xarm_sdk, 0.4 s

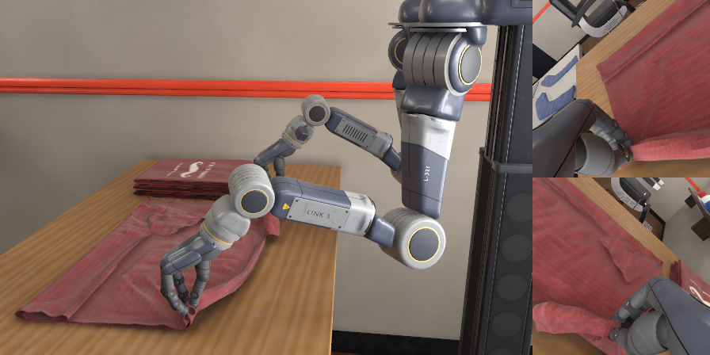R 423 -133 896, -1 0 -100, 100 4 -1, 0, tips 15 38 125, 22 51 126, 4 50 125, -13 47 122, -27 49 109. L 490 358 850, 0 0 -100, -100 -3 0, 0, tips 15 -39 125, 22 -52 126, 4 -53 126, -13 -47 122, -28 -48 109. Base. Camera 232 1152 1309, 15 -95 -28, -99 -15 0
right.set_servo_cartesian([423.1, -133.2, 896.5, -179.7, 0.0, 92.2])
right.set_gripper_position(0)
right.move_thumb(14.6, 38.3, 124.5)
right.move_index(22.3, 50.9, 125.9)
right.move_middle(4.5, 50.3, 125.2)
right.move_ring(-12.6, 47.2, 121.8)
right.move_little(-27.4, 49.1, 109.1)
left.set_servo_cartesian([490.4, 358.0, 850.5, 179.8, 0.0, -88.1])
left.set_gripper_position(0)
left.move_thumb(15.2, -39.2, 125.1)
left.move_index(22.1, -52.3, 126.2)
left.move_middle(3.7, -53.4, 126.5)
left.move_ring(-12.5, -47.3, 122.0)
left.move_little(-27.9, -48.5, 109.4)
base.move(0.0, 0.0, 0.0)

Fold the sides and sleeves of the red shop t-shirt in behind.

right.set_servo_cartesian([467.3, -133.0, 935.3, -179.7, -0.1, 92.2])
right.move_thumb(19.6, 74.7, 105.1)
right.move_index(18.1, 28.3, 114.7)
right.move_middle(4.7, 40.6, 120.0)
right.move_ring(-12.6, 47.4, 121.8)
right.move_little(-27.4, 49.8, 109.0)
left.set_servo_cartesian([504.1, 359.6, 860.8, 179.8, 0.0, -88.1])
left.move_thumb(20.0, -77.9, 103.7)
left.move_index(18.8, -30.8, 116.0)
left.move_middle(4.9, -40.8, 120.3)
left.move_ring(-12.5, -47.6, 121.8)
left.move_little(-27.8, -48.4, 109.4)
base.move(0.2, 0.0, 0.0)
